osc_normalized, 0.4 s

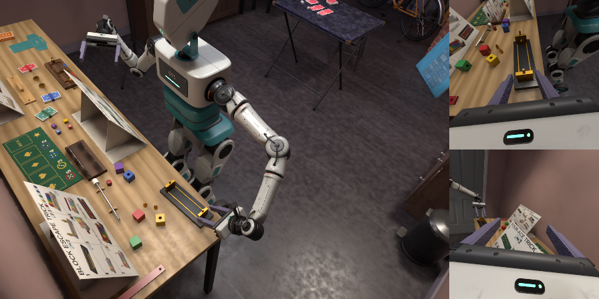R 339 -266 370, 57 82 -7, 82 -56 13, 128. L 346 477 69, 9 -79 -60, -99 -11 0, 61. Base. Camera 776 916 1192, -48 -44 -76, -74 67 8

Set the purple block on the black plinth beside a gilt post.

[0.000, 0.000, 0.000, 0.000, 0.000, 0.000, -1.00, 0.122, -0.424, 0.183, 0.088, 0.050, 0.206, 0.09, 0.000, 0.000, 0.000]
